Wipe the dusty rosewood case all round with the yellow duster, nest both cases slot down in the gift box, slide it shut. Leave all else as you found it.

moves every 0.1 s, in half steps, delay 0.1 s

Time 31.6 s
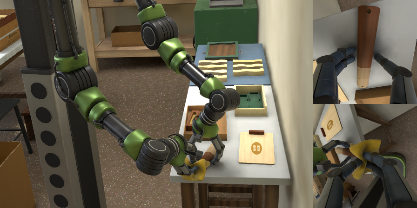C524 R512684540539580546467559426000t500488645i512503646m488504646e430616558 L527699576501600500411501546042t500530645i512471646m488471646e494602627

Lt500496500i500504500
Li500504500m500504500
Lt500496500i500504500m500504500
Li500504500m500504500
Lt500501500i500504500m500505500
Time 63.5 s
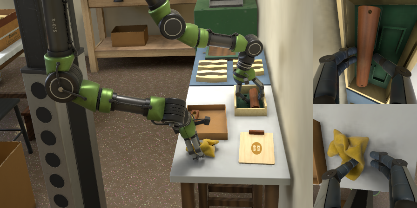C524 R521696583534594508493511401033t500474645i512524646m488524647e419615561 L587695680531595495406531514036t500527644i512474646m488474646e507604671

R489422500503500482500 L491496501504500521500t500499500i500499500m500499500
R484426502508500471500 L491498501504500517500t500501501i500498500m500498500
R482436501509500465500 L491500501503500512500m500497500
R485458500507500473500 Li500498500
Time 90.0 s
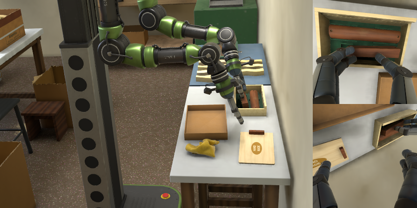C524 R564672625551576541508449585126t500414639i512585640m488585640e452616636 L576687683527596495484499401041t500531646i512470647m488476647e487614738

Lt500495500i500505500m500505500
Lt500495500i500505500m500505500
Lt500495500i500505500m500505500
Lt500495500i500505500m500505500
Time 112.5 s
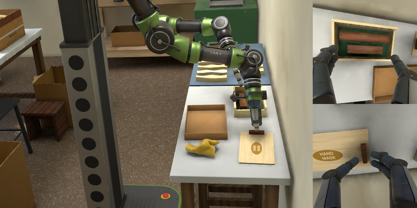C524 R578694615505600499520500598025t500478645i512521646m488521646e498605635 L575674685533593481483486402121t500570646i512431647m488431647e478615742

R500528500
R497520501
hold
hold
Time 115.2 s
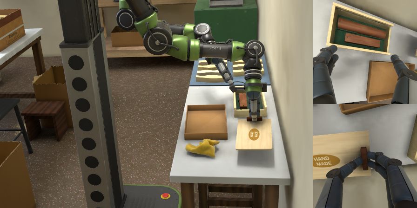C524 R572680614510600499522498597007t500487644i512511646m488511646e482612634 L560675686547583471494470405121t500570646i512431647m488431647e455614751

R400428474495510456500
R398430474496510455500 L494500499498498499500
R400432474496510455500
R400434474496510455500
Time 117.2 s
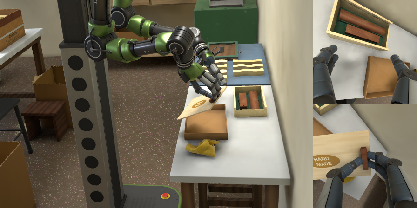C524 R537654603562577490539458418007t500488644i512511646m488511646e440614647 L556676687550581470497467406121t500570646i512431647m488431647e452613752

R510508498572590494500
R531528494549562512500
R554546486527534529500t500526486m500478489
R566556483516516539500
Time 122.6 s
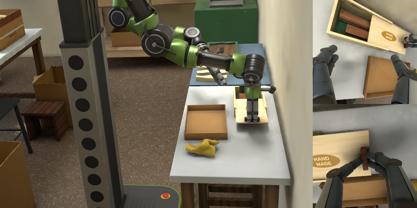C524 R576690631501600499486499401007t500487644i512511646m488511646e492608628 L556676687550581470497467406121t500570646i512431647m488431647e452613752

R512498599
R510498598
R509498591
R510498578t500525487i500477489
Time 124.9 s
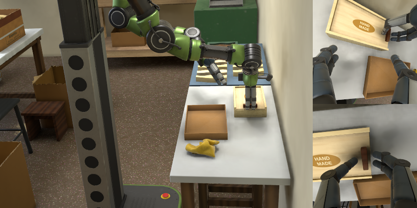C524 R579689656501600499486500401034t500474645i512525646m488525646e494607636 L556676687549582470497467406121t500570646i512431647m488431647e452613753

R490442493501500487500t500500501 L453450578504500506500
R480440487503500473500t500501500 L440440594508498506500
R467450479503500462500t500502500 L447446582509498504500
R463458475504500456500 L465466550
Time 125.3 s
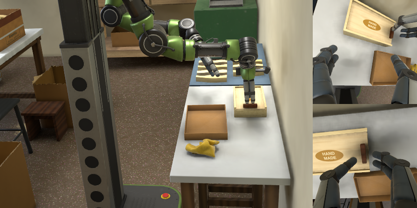C524 R577680654513599501486502401034t500474645i512524646m488525646e482612635 L548667701547584473498470405121t500570646i512431647m488431647e439610752

R461462470505500454500
R460462467505500454500
R452452460503500453500
R440438452500500454500
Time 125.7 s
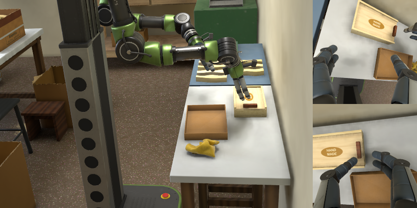C524 R571673649538592503488509401033t500474645i512524646m488525646e462615635 L546665703547585474499471404121t500570646i512431647m488431647e437609751

R443440456501500463500
R458460471500500476500
R481482488
hold
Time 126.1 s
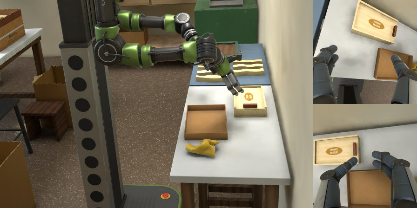C524 R564665643553585504490511401033t500475645i512524646m488525646e448615636 L546665703547584474499472404121t500570646i512431647m488431647e437609751

hold
hold
hold
hold
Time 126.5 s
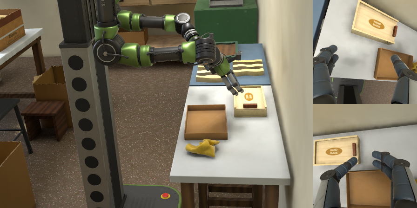C524 R565665643553585504490511401033t500475645i512524646m488525646e448615636 L546665703547585474499472404121t500570646i512431647m488431647e437609751

hold
hold
hold
hold
hold
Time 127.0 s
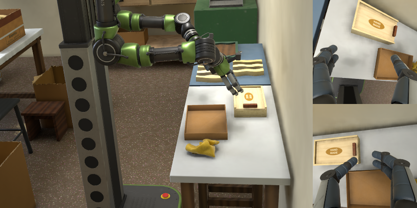C524 R564665643553585503490511401033t500475645i512524646m488525646e448615636 L546665703547585474499472404121t500570646i512431647m488431647e437609751

hold
hold
hold
hold
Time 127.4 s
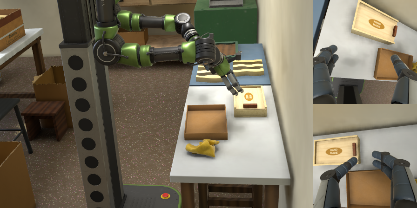C524 R565665643553585504490511401033t500475645i512524646m488525646e448615636 L546665703547585474499472404121t500570646i512431647m488431647e437609751

hold
hold
hold
hold
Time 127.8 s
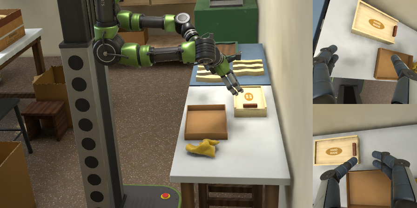C524 R565665643553585503490511401033t500475645i512524646m488525646e448615636 L546665703547585474499472404121t500570646i512431647m488431647e437609751

done
